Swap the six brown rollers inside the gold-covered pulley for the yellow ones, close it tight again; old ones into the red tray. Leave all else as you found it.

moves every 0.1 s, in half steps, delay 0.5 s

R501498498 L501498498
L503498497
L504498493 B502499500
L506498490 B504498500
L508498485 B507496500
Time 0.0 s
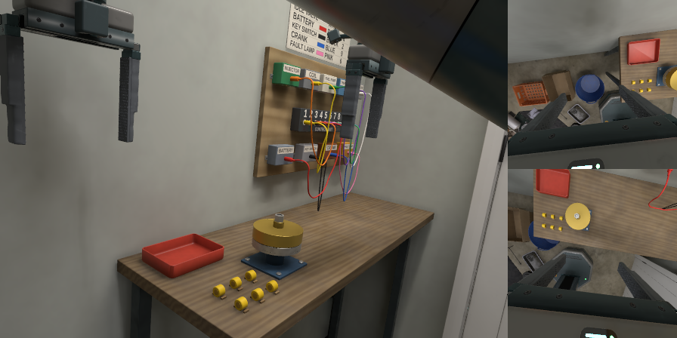C510 R556509435500600500563500578128e630457473 L442515367500600500563500578128e467460287

L511498481 B509495500
L514498475 B510495500
L515498471 B511494500
L516498463 B513493500
L517498462 B514493500
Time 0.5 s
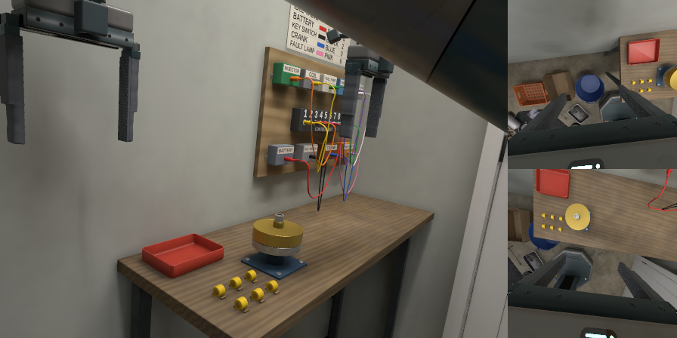C510 R555509436500600500563500578128e630457474 L442515367500600500562500578128e466461287

L517498462 B514493500
L519498460 B514492500
L520496459 B515492500
L521498460 B514492500
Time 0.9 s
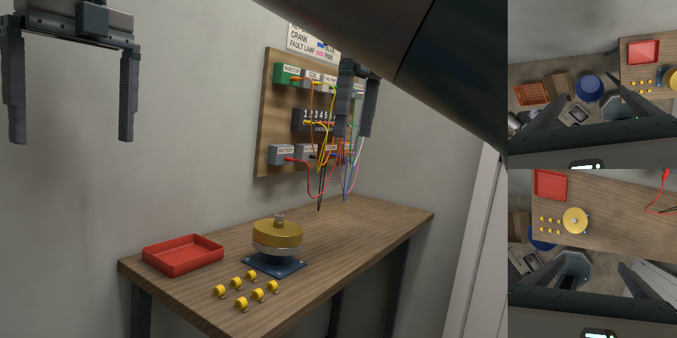C510 R554509440500600500563500578128e628457478 L441515368500600500563500578128e465461287

L517498462 B513493500
L516498463e505500467 B512493500
L516496466 B511494500
L513498469 B510495500
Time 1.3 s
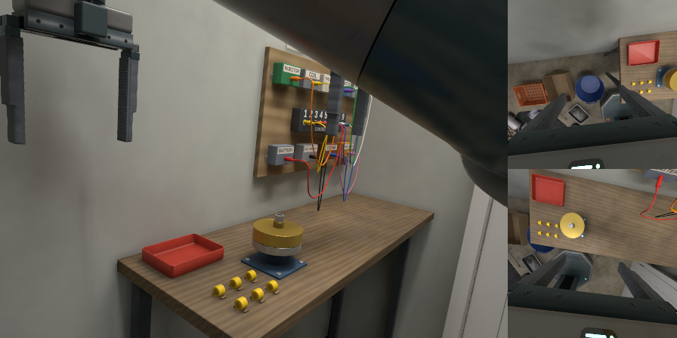C510 R551509446500600500563500578128e626457484 L441515368500600500563500578128e462461287

L513498476 B508496500
L510498479 B506497500
B503498500
L506498490
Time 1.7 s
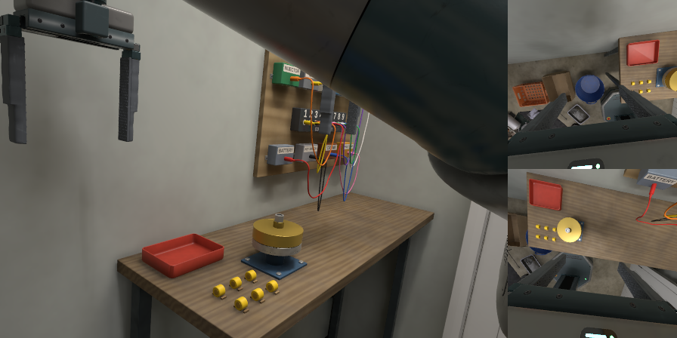C510 R548509452500600500563500578128e623457491 L441515368500600500563500578128e460462286

hold
L503498497
hold
hold
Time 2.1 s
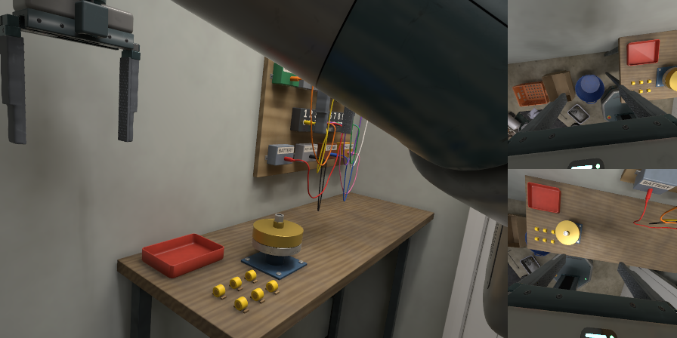C510 R547509455500600500563500578128e622457493 L441515368500600500563500578128e459462285

hold
hold
R489510491500532500460
R476524482500566500460
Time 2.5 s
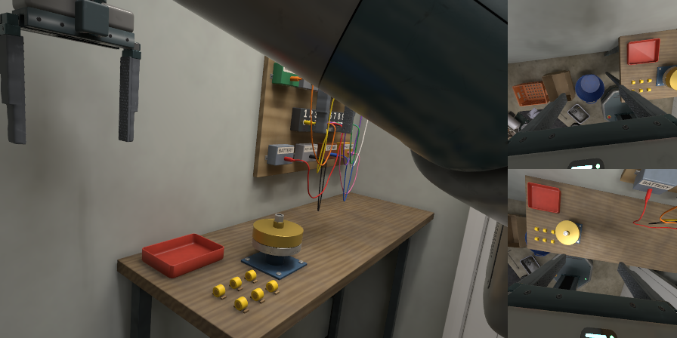C510 R547509455500600500563500578128e622457493 L442515367500600500563500578128e459462285

R463536476500604500460e465478485
R457542470502628501460e460470479
R455544469502642501460e459464474
R455544469500648503479e457466473
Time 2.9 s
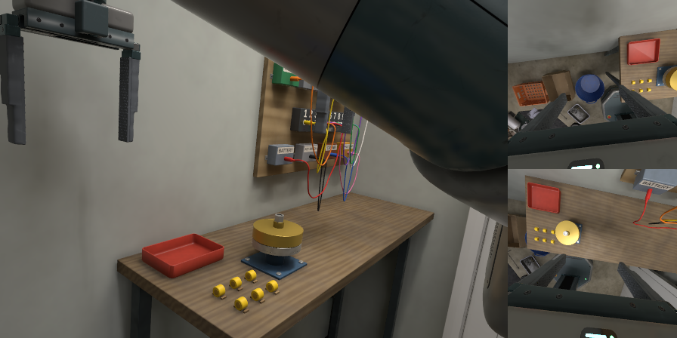C510 R547509455500600500563500578127e622457493 L442515367500600500563500578128e459462285

R458542472499650502500e457466470
R460540473499652502500e457464468
R460540473499652502500e456462465
R461538474502652501500e453462462
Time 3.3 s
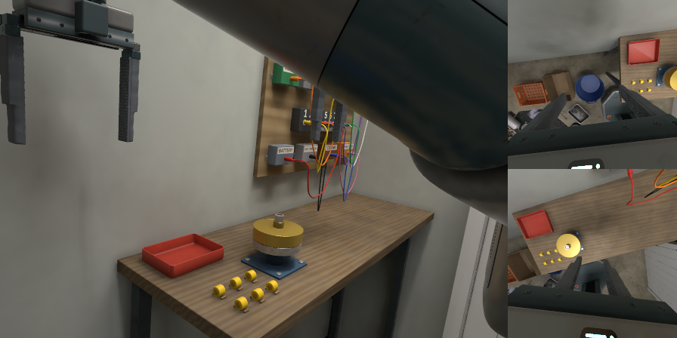C510 R541516451500600500597499526043e616453490 L442515367500600500563500578128e459462285

R461538474502652501500e453462459
R461538474502652501500e452460455
R463540476500652503500e451460452
R466542475499652502500e451460449
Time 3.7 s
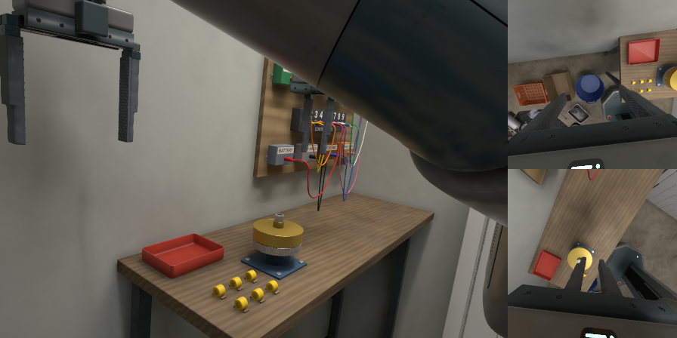C510 R535522447501600500590499456031e611448487 L442515367500600500563500578128e459462285

R469544478499652502500
R470548479499652502500
R473552482502652501500
R476558485502652501500e442464433
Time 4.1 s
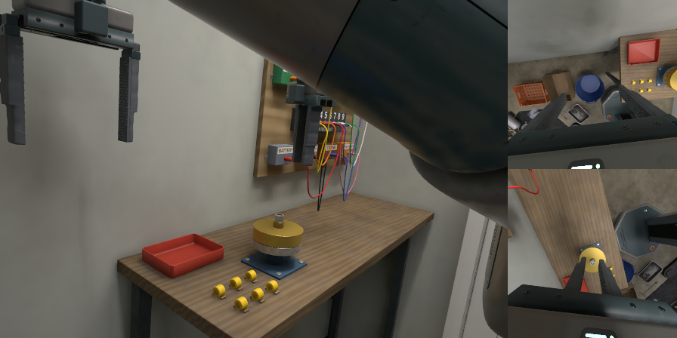C510 R527529443501600500520500402031e602440478 L442515367500600500563500578128e459462285

R482564487502652501500e440466429
R487566491502648501500
R491564495500632500500e449498461
R496558499499610502500e461520493
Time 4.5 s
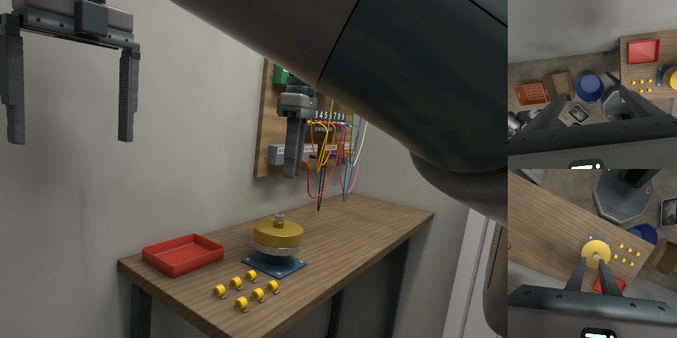C510 R522536439500600500442500419031e594434470 L442515367500600500563500578128e459462285

R500540500499574502500e477528514
Re487520515
hold
hold
